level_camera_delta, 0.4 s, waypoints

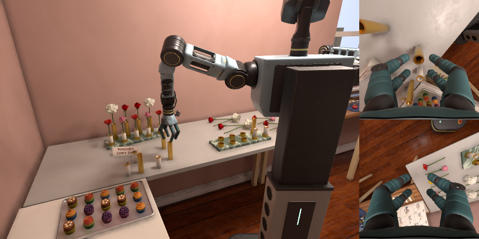R 866 306 1308, 0 100 0, -100 0 3, 32, tips 19 -24 131, 19 24 131, -19 24 131, -19 -24 131. L -68 500 1056, 0 100 0, 78 0 -63, 37, tips 18 27 131, 19 -26 131, -19 -27 131, -19 26 131. Base. Camera 1442, -1 35 94, 100 3 0

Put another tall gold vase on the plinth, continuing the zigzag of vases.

R500500500t500501500i500500500m500500500r500500500 L497502498500500500501t500501500i500500500m500500500r500500500 B500500500
